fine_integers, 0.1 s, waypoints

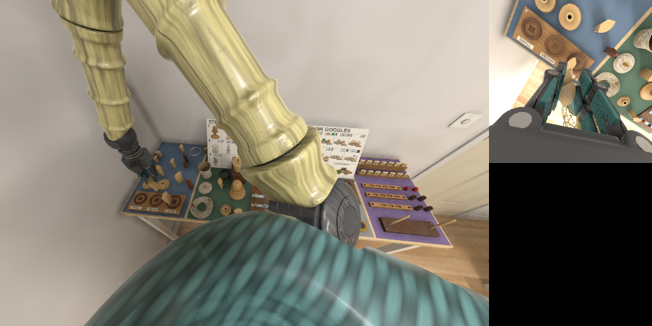R 661 -102 250, 3 3 -100, -60 -80 -4, 23. Base. Camera 97 -58 848, 38 -47 -79, -78 -63 0
66143,-10184,25046,-29422,9894,-295,2257,0,0,0

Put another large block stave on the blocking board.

63539,-8952,24336,-26349,16501,-441,1723,19,1,-1
